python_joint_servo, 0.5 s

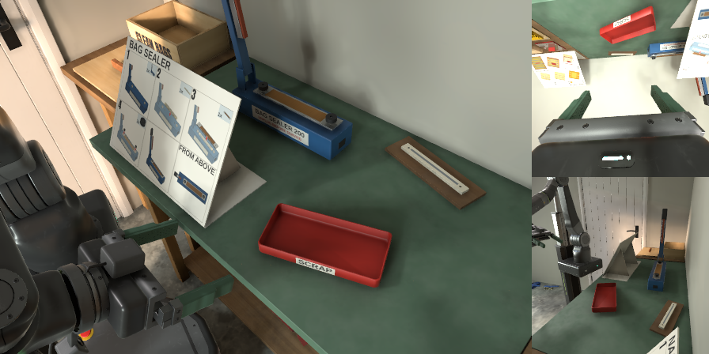R joints 86 23 95 65 86 60, 260 -350 302, 90 19 -40, -22 98 -3, 110. Torso joints 482. Base. Camera 222 -674 736, 29 64 -71, 87 -48 -7
arm.servo_j([1.501, 0.402, 1.656, 1.143, 1.493, 1.043])
arm.gripper.move(0.110)
torso.move(0.482)
base.move(0.000, 0.000, 0.000)

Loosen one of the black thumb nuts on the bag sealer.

arm.servo_j([1.501, 0.398, 1.660, 1.143, 1.493, 1.042])
base.move(0.072, -0.065, 0.001)
